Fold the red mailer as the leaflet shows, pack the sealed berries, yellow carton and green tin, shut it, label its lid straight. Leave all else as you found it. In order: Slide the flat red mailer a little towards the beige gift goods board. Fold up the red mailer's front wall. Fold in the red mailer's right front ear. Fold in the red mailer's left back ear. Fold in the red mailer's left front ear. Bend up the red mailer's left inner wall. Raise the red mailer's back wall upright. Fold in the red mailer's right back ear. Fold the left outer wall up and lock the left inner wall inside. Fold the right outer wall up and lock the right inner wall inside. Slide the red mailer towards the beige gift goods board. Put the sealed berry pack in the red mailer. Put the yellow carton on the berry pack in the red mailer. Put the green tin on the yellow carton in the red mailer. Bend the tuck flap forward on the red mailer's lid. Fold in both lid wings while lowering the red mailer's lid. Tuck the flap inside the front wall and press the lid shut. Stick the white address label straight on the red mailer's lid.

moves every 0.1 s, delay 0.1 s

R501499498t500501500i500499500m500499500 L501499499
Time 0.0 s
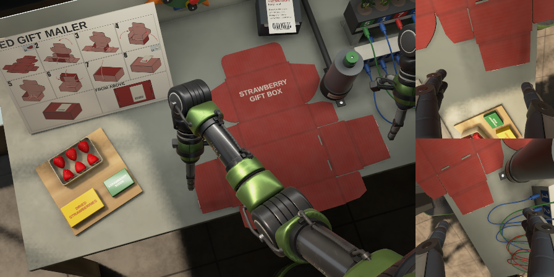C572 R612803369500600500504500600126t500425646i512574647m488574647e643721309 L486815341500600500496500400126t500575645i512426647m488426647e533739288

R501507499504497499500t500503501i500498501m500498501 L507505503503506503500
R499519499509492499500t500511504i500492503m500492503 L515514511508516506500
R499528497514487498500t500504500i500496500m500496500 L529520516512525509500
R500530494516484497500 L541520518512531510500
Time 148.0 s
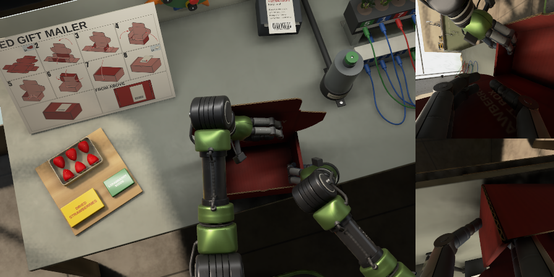C572 R557832336473588538405483473004t500489644i512510646m488509646e611785245 L537799351585553506447585496017t500517646i512484647m488484647e502773264

hold
R500500499i500483492m500485493
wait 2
R500499498 L501498497
R500499496 L501497496
hold
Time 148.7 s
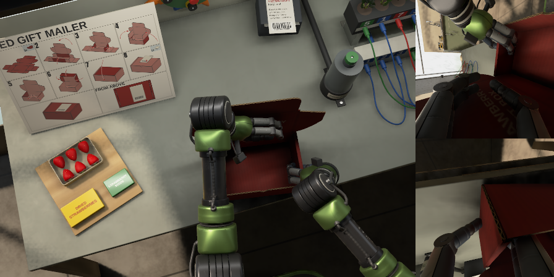C572 R557832336473589538405483472004t500489644i512510646m488509646e611785245 L537799350585553506447585496017t500517646i512484647m488484647e502773264

R500499497
hold
hold
hold
B505505500
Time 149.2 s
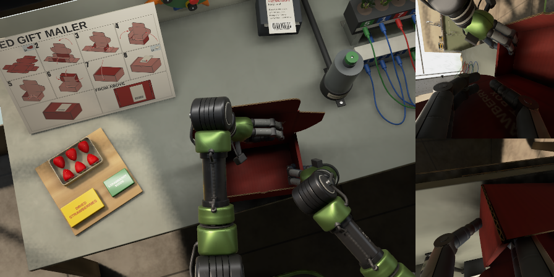C572 R557832336473589538405483472004t500489644i512510646m488509646e612785244 L537798350585553506447585496017t500517646i512484647m488484647e502773263

B514513500
B525524500
B535532500
B542539500
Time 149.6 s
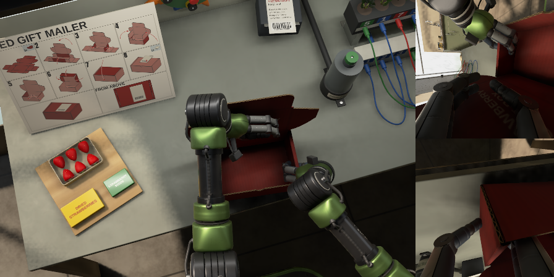C572 R552831339473588538406483472004t500489644i512510646m488509647e606785248 L532798353584554506447584496017t500517646i512484647m488484647e496773267

B546542500
B545543500
B542540500
B536534500
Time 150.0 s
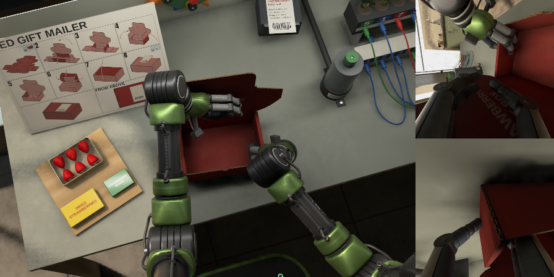C572 R530832353473589538405483472004t500489644i512510646m488509646e585785261 L509799367585553506447585496017t500517646i512484647m488484647e475773280

B529526500
B518516500
B507507500
hold
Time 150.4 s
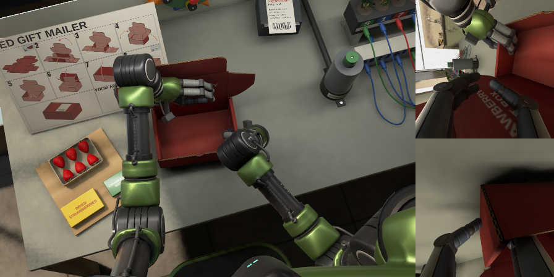C572 R515832362474589538405484472004t500489644i512510646m488509646e571785270 L495799376585553506447585496017t500517646i512484647m488484647e461773289

L504498497
hold
hold
hold
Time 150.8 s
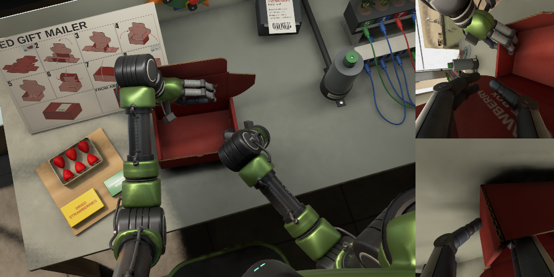C572 R516832361473588538405483472004t500489644i512510646m488509647e571785270 L496798375584553506447585496017t500517646i512484647m488484647e461773289

hold
Rt500517492i500482492
hold
hold
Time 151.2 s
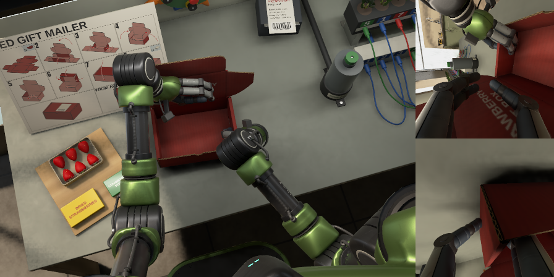C572 R515832362473589538405483472004t500489644i512510646m488509647e570785270 L495798376585553506447585496017t500517646i512484647m488484647e460773289

hold
hold
Ri500483492m500486494
Rt500508497i500492497m500493498
Rt500499500i500500501m500501500
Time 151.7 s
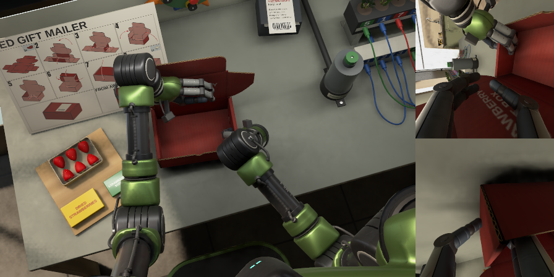C572 R515832362473589538405483472004t500488644i512510646m488509647e570785270 L495798376585553506447585496017t500517646i512484647m488484647e460773289

Rt500498500i500501500m500501500
Rt500498500i500503500m500503500
Rt500497499i500504499m500503499
Rt500491500i500510499m500511499
Rt500489501i500510500m500511500
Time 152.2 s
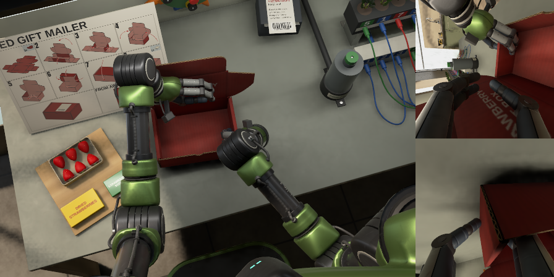C572 R515832361473589538405483472012t500485644i512514646m488513647e570785270 L495798376585553506447585496017t500517646i512484647m488484647e460773289

Rt500493501i500507500
hold
Ri500502500m500502500
R500489500t500497500i500503500m500503500
R500474501t500499500i500501500m500501500
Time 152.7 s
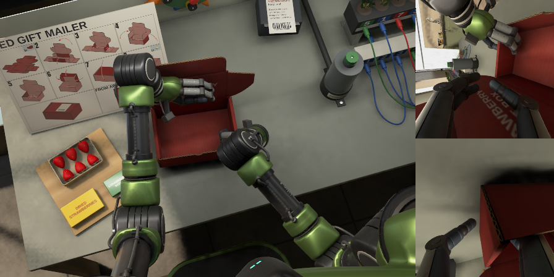C572 R515832361473589538405483472029t500476645i512523646m488523647e570785270 L495798376585553506447585496017t500517646i512484647m488484647e460773289

R500459499t500495500i500505500m500505500
R501452496i500504500
R501459494
hold
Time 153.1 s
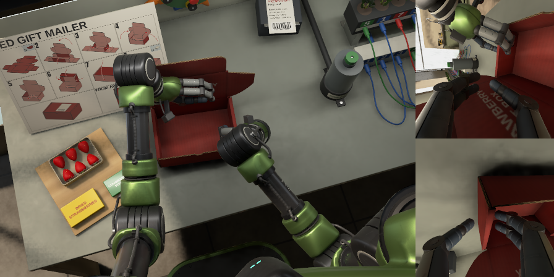C572 R516822361473588538405483472038t500472645i512527646m488527647e570785271 L495798376585553506447585496017t500517646i512484647m488484647e460773289

R500489497
hold
hold
hold
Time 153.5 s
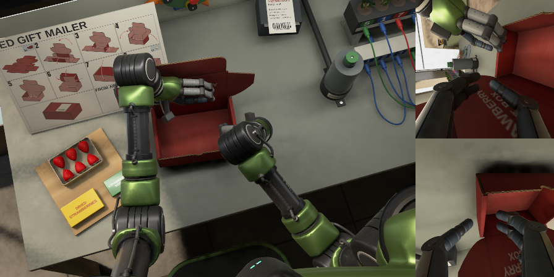C572 R516815360473589538405483472040t500471645i512528646m488528647e569785271 L495798376585553506447585496017t500517646i512484647m488484647e460773289

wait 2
R501497499 L500497499
R501491499e499492501 L500492499e500492501
R501483499e499484501 L500483499e500483501
R500474500e499476501 L500474499e500475501
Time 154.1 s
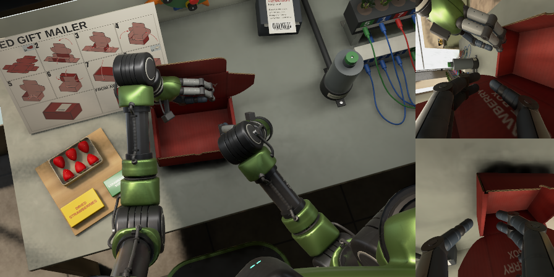C572 R516814360473589538405483472040t500471645i512528646m488528647e569784271 L495797376585553506447585496017t500517646i512484647m488484647e460773289

R500468499e498473502 L500467499e500472502
R500468499e498473502 L500467499e500472502
R500470499e499473502 L500469499e500472502
R500473499e499473501 L501473499e500472501
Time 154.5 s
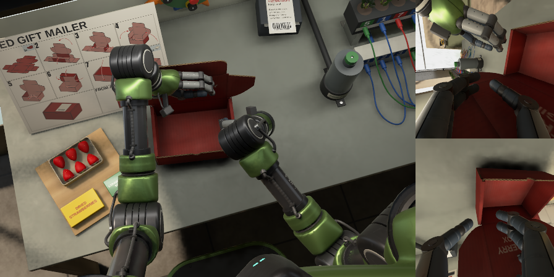C572 R516803360473589538405483472040t500471645i512528646m488528647e569774272 L495786376585553506447585496017t500517646i512484647m488484647e460762290

R500472499e499472501 L501472499e500472501
R500472499e499472501 L501472498e500472500
R500471499e499472501 L500471498e500472500
R500472499e499472501 L500472498e500472500
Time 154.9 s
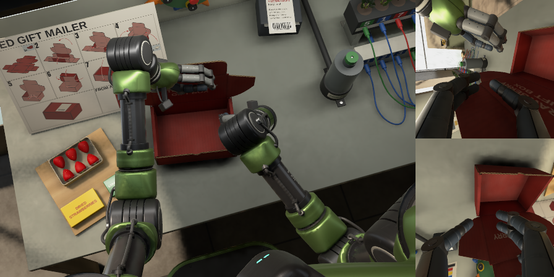C572 R516794360473589538405483472040t500471645i512528646m488528647e569765272 L496777376585553506447585496017t500517646i512484647m488484647e460753290

R500474499e500472500 L500474499e500472500
R500480499e501473499 L500480499e500473500
hold
L500495499
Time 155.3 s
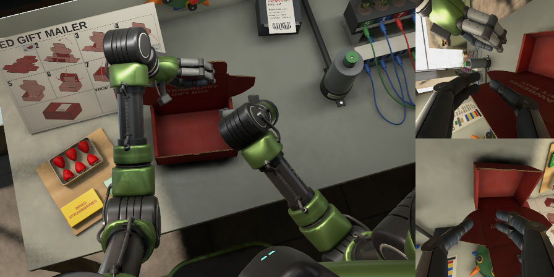C572 R516787361473588538405483472040t500471645i512528646m488528647e569758272 L496770376585553506447585496017t500517646i512484647m488484647e460747290

hold
hold
R501499502495503507500 L492502493499492501500t500503500i500497500m500498500
R503500505490506514500t500499500i500501500m500501500 L483507486497485502500t500504500i500496500m500497500
R504500507486509519500 L475512481495478503500t500505500i500495500m500495500
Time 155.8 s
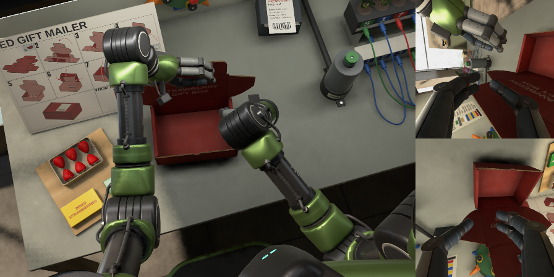C572 R516787361471589536406479474040t500471645i512528646m488528647e569756272 L494770375584554508447584494019t500519646i512483647m488483647e460746286

R504500508485509521500 L472513481495476503500t500503500m500497500
R503499509484510521500i500501500m500501500 L470514483495475503500t500505500i500495500m500494500
R503498511484510522500t500499500i500501500 L469514485495475504500t500503500i500497500m500497500
R503497512485510522500i500501500 L469515487495475504500t500506500i500494500m500494500
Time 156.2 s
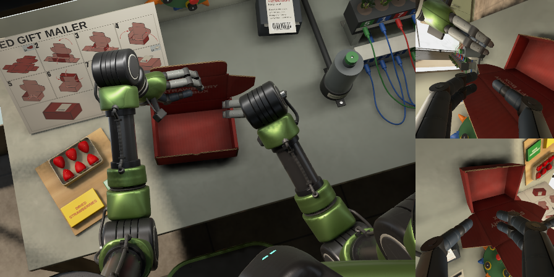C572 R516787363453585526412455489042t500470645i512529646m488529647e567756275 L485775370577557527448582475029t500524646i512477647m488478647e459751275

R504497513485510522500t500499500i500501500m500501500 L468515487494475505500t500503500i500497500m500497500
R504496513485510522500i500501500 L467516487494475505500t500506500i500493500m500493500
R504495514485510522500t500499500i500501500m500501500 L466516487494475505500t500503500i500497500m500497500
R505494515486510522500i500501500m500501500 L466516488495475505500t500507500i500493500m500493500
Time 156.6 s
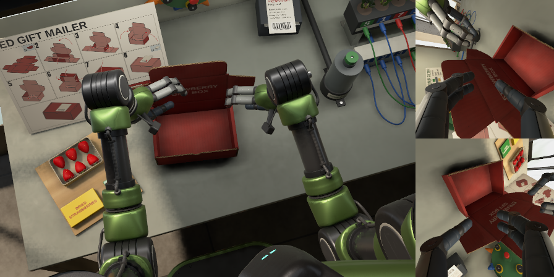C572 R517787367438576519424436506044t500469645i512530646m488530647e566756279 L475780367566563542453578458038t500528646i512473647m488473647e458753269

R505493517486510522500t500498500i500501500m500502500 L465516488494475505500t500503500i500497500m500497500
R506493518485510522500i500501500 L465516488494475505500t500507500i500493500m500493500
R506492519485510522500i500502500 L465517488494475505500t500503500i500497500m500497500
R506492519485511522500 L465518488494475505500t500507500i500493500m500493500
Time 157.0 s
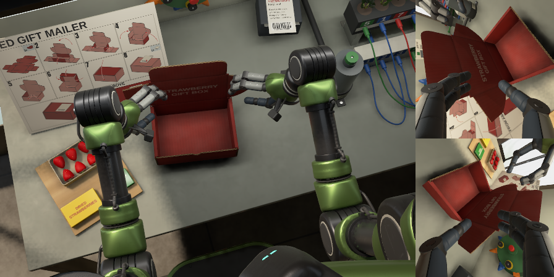C572 R518784373422561516444421525046t500468645i512531646m488531647e566755285 L463785364549569554463572441050t500534646i512467647m488467647e458754262

R507491520485511521500m500501500 L464518488494475505500t500503500i500497500m500497500
R507491521485511521500 L463518487493475506500t500507500i500493500m500493500
R508491522484511521500t500499500i500501500m500501500 L462519487493474506500t500503500i500496500m500496500
R509491523484510521500 L462519487493474506500t500507500i500493500m500492500
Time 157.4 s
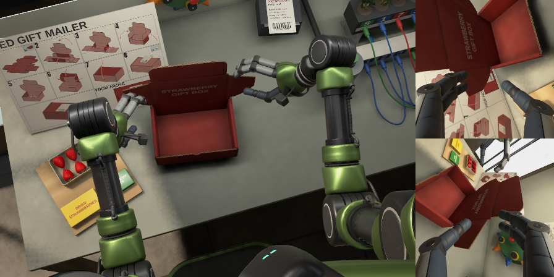C572 R520782379411543517468416545048t500467645i512532646m488532647e568754292 L451791361529575560478566428061t500540646i512462647m488462647e459755258

R509491522484510520500 L462520487493474505500t500503500i500496500m500496500
R507493516489507514500 L462521487493474505500t500507499i500493499m500493499
L463521487493474505500t500504499i500496499m500496499
L463521487493474506500t500507500i500493500m500493500
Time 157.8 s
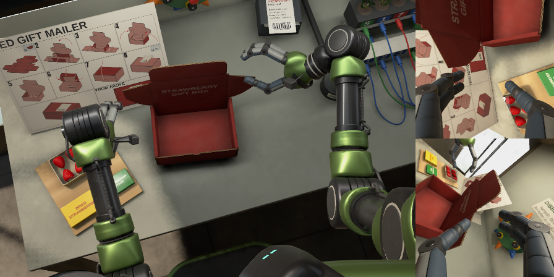C572 R522779387406526521492421561049t500466645i512533646m488532647e570752299 L438798357506581559497559419074t500546646i512455647m488455647e458755256

L464520486493474505500t500504500i500496500m500496500
L464520486492474505500t500506500i500493500m500494500
R500499499 L465520486492474505500i500496500
L466520485491474505500t500506500i500494500m500493500
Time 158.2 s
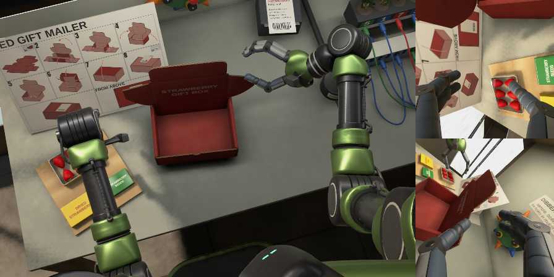C572 R523778387405524522495422562049t500466645i512533646m488532647e570752300 L426805353485585551518553417086t500552645i512449647m488449647e457755257

L467520484490474505500t500504500i500497500m500496500
L468518482489474504500t500506500i500494500m500494500
L471516482489475503500
L480511486491482502500
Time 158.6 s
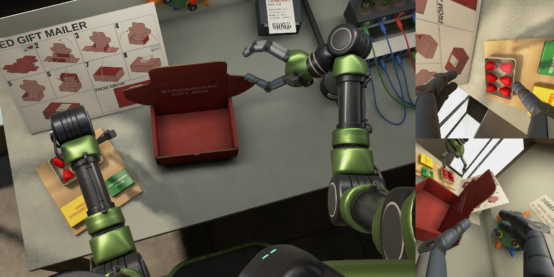C572 R523778388406524522495422562049t500466645i512533646m488532647e570752300 L414812348468588535540546420098t500558645i512443647m488443647e455754262

hold
L497501496498497500500
hold
hold
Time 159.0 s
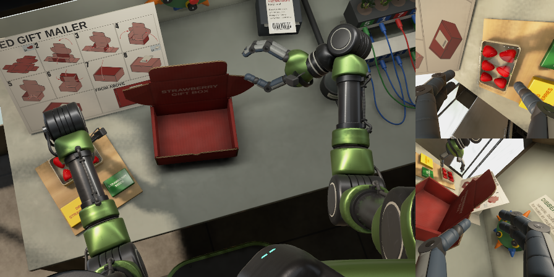C572 R523778388406524522495422562049t500466645i512533646m488532647e570752300 L408815344462590522551540424104t500561645i512440647m488440647e453753266

hold
L498511502494500497500
L496523505487499493500
L495531505481499490500
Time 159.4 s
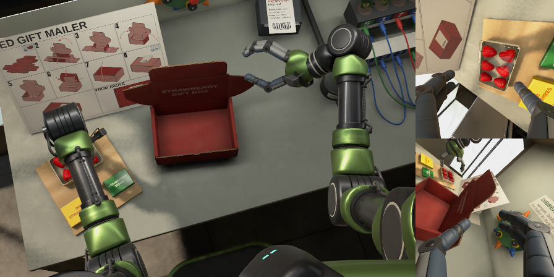C572 R523778387406524522495422562049t500466645i512533646m488532647e570752300 L409816344463590521552539424104t500561645i512440647m488440647e453753266

L496533504479499489500
L498529502481500490500
L499524500483500491500
L500520499485500492500
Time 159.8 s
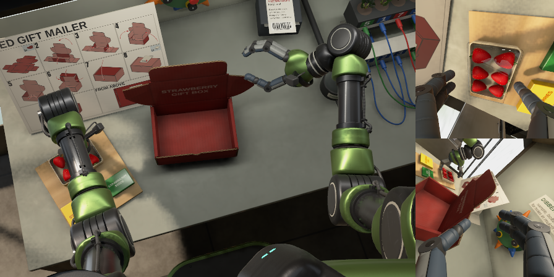C572 R523778388406524522494422562049t500466645i512533646m488532647e570752300 L407827346473596501555516418104t500561645i512440647m488440647e445746284

L501513498489500494500
hold
hold
Lt500497500i500501500m500502500
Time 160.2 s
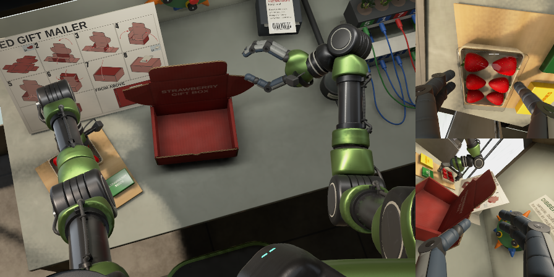C572 R523778388406524522495422562049t500466645i512533646m488532647e570752300 L407832346479597487556501417104t500561645i512440647m488440647e438735299

Lt500489500i500510500m500510500
L500499498t500487500i500511500m500512500
Lt500488500i500511500m500512500
Lt500501500i500511500m500511500
